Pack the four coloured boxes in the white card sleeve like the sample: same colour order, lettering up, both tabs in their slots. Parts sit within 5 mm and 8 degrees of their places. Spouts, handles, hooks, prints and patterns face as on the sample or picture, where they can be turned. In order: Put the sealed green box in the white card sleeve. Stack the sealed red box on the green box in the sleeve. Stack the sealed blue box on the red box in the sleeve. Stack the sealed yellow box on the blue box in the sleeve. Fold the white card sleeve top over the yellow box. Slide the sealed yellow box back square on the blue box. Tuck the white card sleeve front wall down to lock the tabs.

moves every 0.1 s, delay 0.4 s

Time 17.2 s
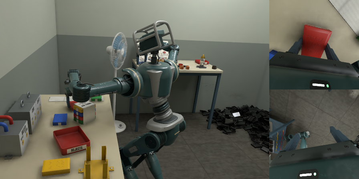C520 R524621762500600500564500576104e590578727 L414656586500600500582500558074e442605516

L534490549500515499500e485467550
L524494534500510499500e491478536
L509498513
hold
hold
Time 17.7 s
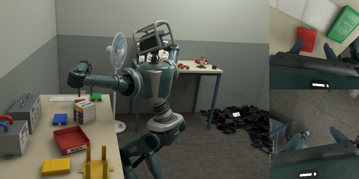C520 R524621762500600500564500576104e590578727 L428646609499600500593501536070e431591534

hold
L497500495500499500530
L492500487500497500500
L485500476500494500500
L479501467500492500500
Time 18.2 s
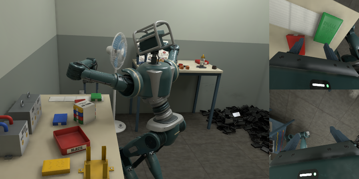C520 R524621762500600500564500576104e590578727 L434644618500600500596500527070e429585543

L477505463500492500500
L478510464500493500500
L485512475500495500500
L492511487
L497506495
